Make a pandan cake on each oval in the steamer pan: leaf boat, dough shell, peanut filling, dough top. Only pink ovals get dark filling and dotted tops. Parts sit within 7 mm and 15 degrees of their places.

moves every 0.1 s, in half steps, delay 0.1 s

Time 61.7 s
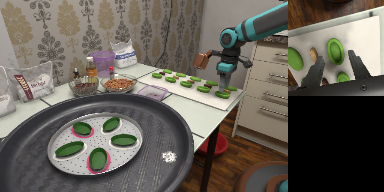C528 R588599457500600500434500425049

R500526500499500499500
R500526500
R500522500
R500516497500502500493
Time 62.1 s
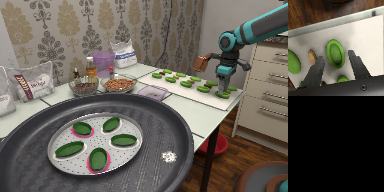C528 R588603457500600499434500425049

R500510497
R501506499
R501502499
R501500499
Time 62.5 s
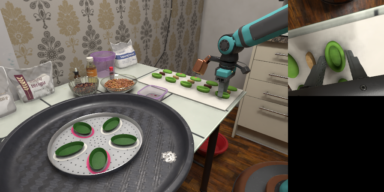C528 R588605457501600499433500425042

hold
R501498499501498501492
hold
hold
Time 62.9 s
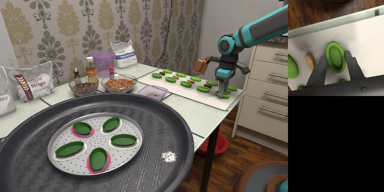C528 R588606457500600500434500425036

hold
R500498500500502500493
hold
hold
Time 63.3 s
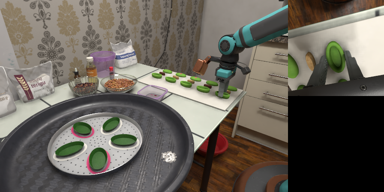C528 R588606457500600500434500425033

hold
hold
R501488499
R500474497
R497446494500498500500
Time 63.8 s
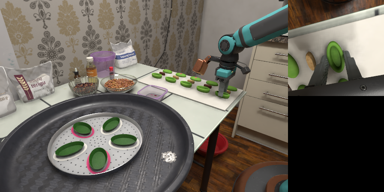C528 R588604457500600500433500425031

R489424489
R465414473500492500500
R438420454500488500500
R416444437500484500500
